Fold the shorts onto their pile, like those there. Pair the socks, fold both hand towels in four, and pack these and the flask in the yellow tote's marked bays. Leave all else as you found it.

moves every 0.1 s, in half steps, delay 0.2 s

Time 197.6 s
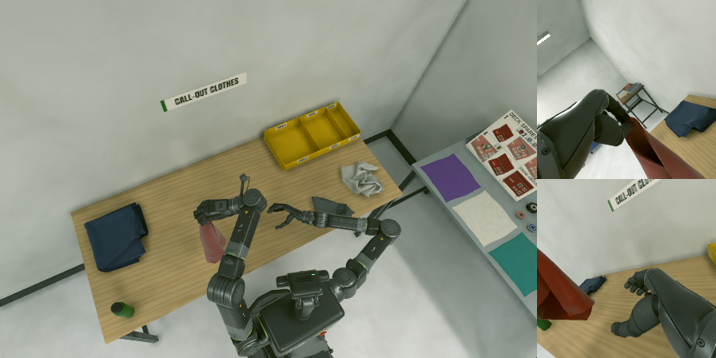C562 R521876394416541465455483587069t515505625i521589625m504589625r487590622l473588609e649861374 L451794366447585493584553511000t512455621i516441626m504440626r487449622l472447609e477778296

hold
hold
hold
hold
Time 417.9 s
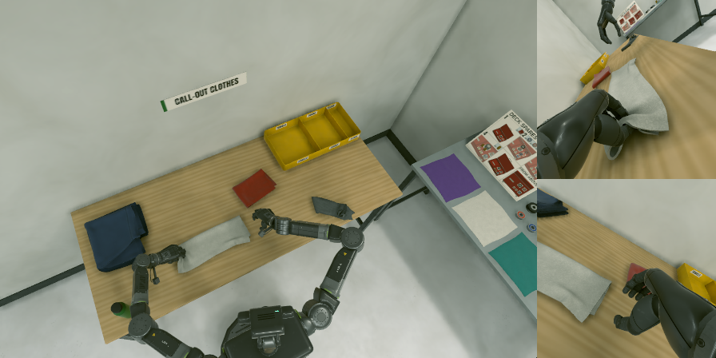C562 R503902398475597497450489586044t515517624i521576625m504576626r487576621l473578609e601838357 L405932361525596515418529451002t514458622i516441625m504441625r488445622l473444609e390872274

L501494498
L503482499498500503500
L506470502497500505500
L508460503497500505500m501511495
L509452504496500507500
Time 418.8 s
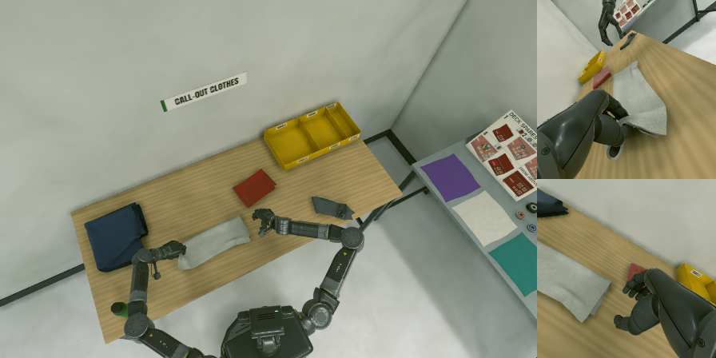C562 R503902398475597497450489586044t515517624i521576625m504576626r487576621l473578609e601838356 L408918363516598509416518449002t514458622i516441625m504441625r488446622l473444609e388863275

L526450512493500514500
L527454513491500513500
L531458515491500513500l500501500
L535462516493502514500
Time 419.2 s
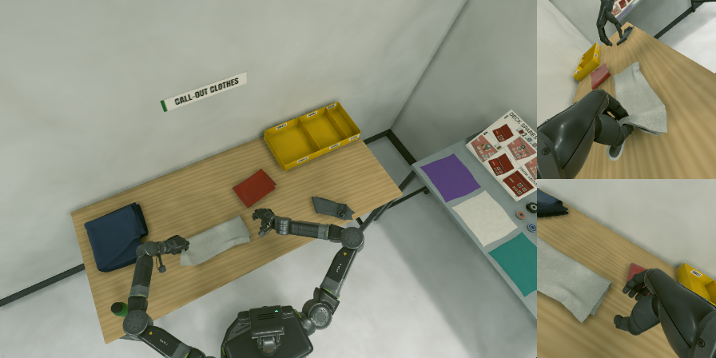C562 R503902398475597497450489586044t515517624i521576625m504576626r487576621l473578609e601838357 L412909366507600504415508448002t514458622i516441625m504441624r488446622l473444609e390855278

L535464516493502514500e523458534
L534468518491502513500e527462535
L534470518492500512500t506467481i503521491
L529480514494500508500
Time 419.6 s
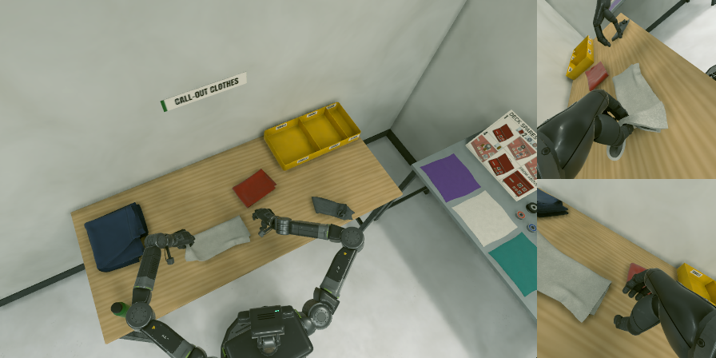C562 R503902398475597497449489586044t515517624i521576625m504576626r487576621l473578609e601838356 L420901370496600497414494449002t514459622i516442625m504442624r488446622l472445609e394847285

L521484509497500508500r500501500
L511490502m501510496
hold
L499498497
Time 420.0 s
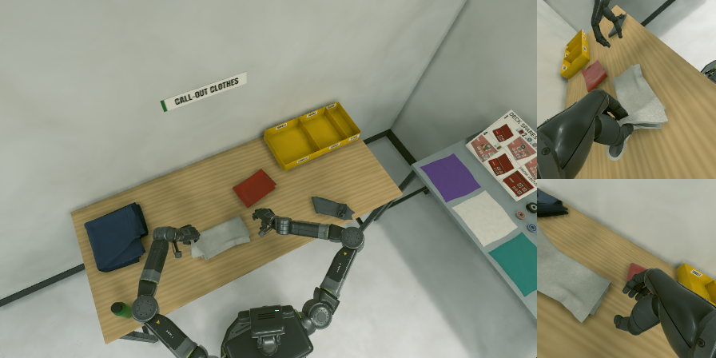C562 R503902398475597497449489586044t515517624i521576625m504576626r487576621l473578609e601838356 L423899372491599494414489449002t514459622i516442625m504442624r488447622l472445609e397844289

hold
hold
hold
B500494500
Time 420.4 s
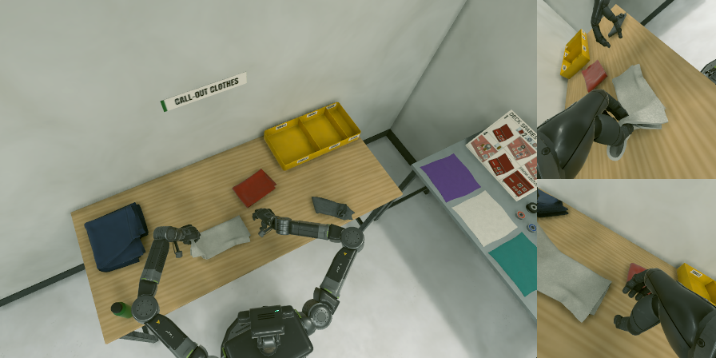C562 R503902398475597497450489586044t515517624i521576625m504576626r487576621l473578609e601838356 L423899372491599495414490449002t515459622i516442625m504442624r488447622l472445609e397844289

B500482501
B501469503
B501458504
B501450504
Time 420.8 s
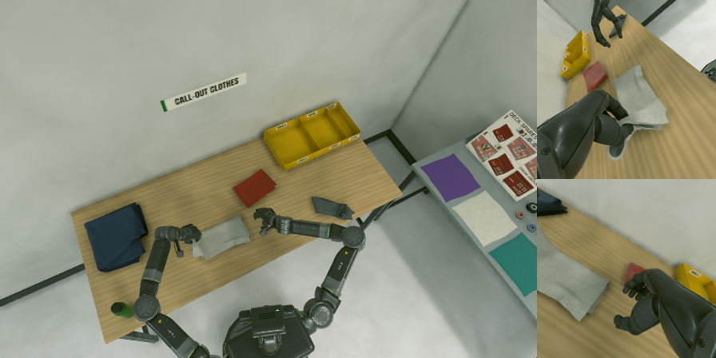C562 R507901401476597498449489585044t515517624i521576625m504576626r487576621l473578609e607838360 L428899374492600495415490449002t514459622i516442625m504442624r488447622l472445609e404844292

B501448504
B502451504
B501458503
B501469503
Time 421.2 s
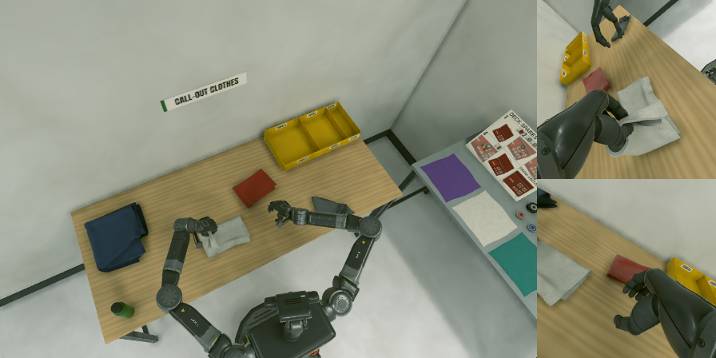C562 R529902413475597497448489585044t515517624i521576625m504576626r487576621l473578609e625838371 L450899385491599494415489448002t514459623i516442625m504442624r488447622l472445609e422844300

B500484502
hold
hold
hold
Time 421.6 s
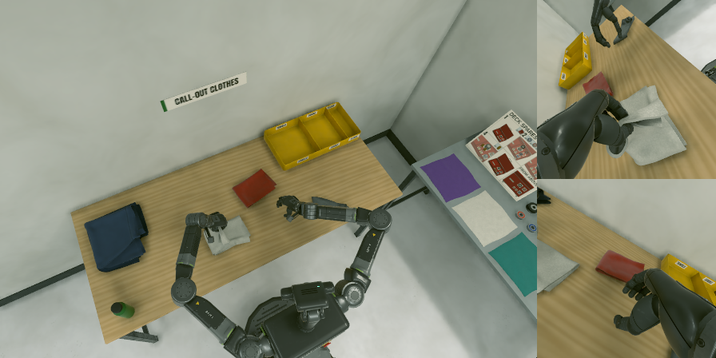C562 R533902416475597497448489585044t515517624i521576625m504576626r487576621l473578609e631838376 L454899388491599494415489448002t514459623i516442625m504442624r488447622l472445609e430844303

hold
hold
hold
hold
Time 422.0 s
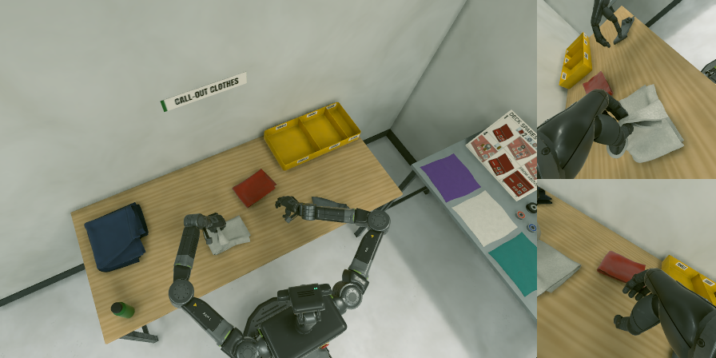C562 R533902416475597497448489585044t515517624i521576625m504576626r487576621l473578609e632838376 L454899388491599494415490448002t514459623i516442625m504442624r488447622l472445609e430844304

hold
hold
hold
hold
